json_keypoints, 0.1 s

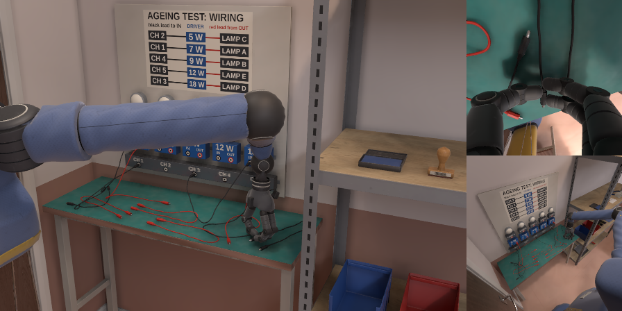R 683 -595 19, -9 1 -100, -44 -90 3, 1, tips 0 -14 158, 15 6 160, -15 13 159. Base. Camera -706 -1167 817, 86 41 -32, 43 -90 0
{"arm": {"points": [693.9, -596.1, 138.7, 688.0, -585.6, 18.8, 678.7, -604.4, 19.5], "thumb": [0.0, -13.9, 157.9], "index": [15.2, 5.8, 159.7], "middle": [-15.2, 13.2, 159.1]}, "base": [0.0, 0.0, 0.000]}

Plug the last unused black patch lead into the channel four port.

{"arm": {"points": [693.1, -595.4, 160.2, 687.1, -585.1, 40.3, 678.3, -603.0, 40.9], "thumb": [0.0, -6.0, 153.8], "index": [15.2, -1.1, 156.6], "middle": [-15.2, 7.2, 156.9]}, "base": [0.0, 0.0, 0.001]}
